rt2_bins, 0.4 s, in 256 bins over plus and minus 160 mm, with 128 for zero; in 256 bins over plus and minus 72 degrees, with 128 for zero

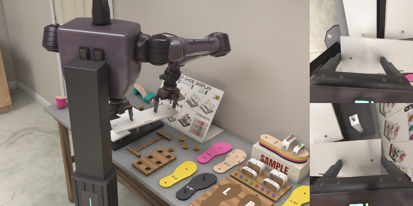R 415 -171 177, -1 17 -99, 76 -64 -12, 110. L 217 3 171, 10 -9 -99, 75 -65 13, 110. Base. Camera -1193 -585 1106, 84 25 -48, 28 -96 1

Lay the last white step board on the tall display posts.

0 134 137 152 128 128 102 0 173 170 152 128 128 102 0 128 128 128
